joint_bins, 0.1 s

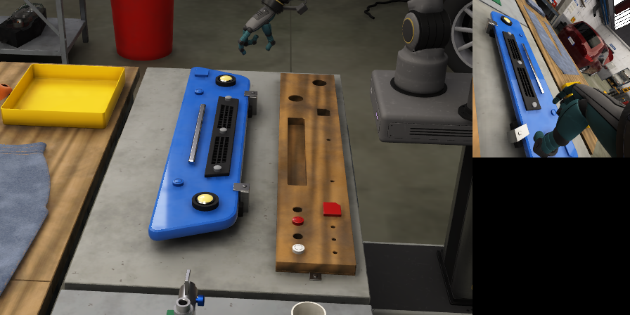R joints 72 25 72 113 -3 28 -37, 498 0 164, 0 0 -100, 87 50 0, 40, tips 13 3 97, 13 75 98, 5 37 63. Torso joints 526. Base. Camera 453 1943 969, 4 -86 -50, -100 -6 2

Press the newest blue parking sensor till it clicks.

done
